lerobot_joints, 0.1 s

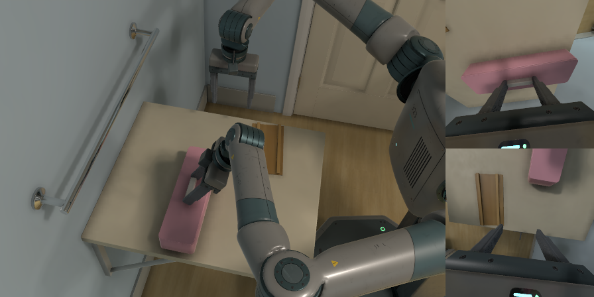R joints 109 52 -102 114 -79 88 -16, 540 -284 119, 0 0 -100, 97 -24 0, 92. L joints 93 21 -93 108 64 -79 76, 656 -7 78, 47 -12 -87, 25 97 0, 69. Torso joints 582. Base. Camera 616 648 1057, -3 -62 -78, -100 4 2
{"right_j1.pos": 108.6, "right_j2.pos": 52.4, "right_j3.pos": -101.8, "right_j4.pos": 114.0, "right_j5.pos": -78.5, "right_j6.pos": 88.3, "right_j7.pos": -15.7, "right_grip.pos": 72, "left_j1.pos": 93.0, "left_j2.pos": 20.6, "left_j3.pos": -92.8, "left_j4.pos": 107.8, "left_j5.pos": 63.8, "left_j6.pos": -79.2, "left_j7.pos": 75.8, "left_grip.pos": 54, "t1.pos": 582.2, "forward.pos": 0.0, "left.pos": 0.0, "turn_left.pos": 0.0}

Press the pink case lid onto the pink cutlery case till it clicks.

{"right_j1.pos": 108.6, "right_j2.pos": 52.3, "right_j3.pos": -101.8, "right_j4.pos": 113.7, "right_j5.pos": -78.4, "right_j6.pos": 88.4, "right_j7.pos": -15.9, "right_grip.pos": 72, "left_j1.pos": 92.5, "left_j2.pos": 20.4, "left_j3.pos": -93.1, "left_j4.pos": 107.0, "left_j5.pos": 64.6, "left_j6.pos": -79.1, "left_j7.pos": 75.1, "left_grip.pos": 47, "t1.pos": 581.1, "forward.pos": 0.0, "left.pos": -0.1, "turn_left.pos": 0.0}
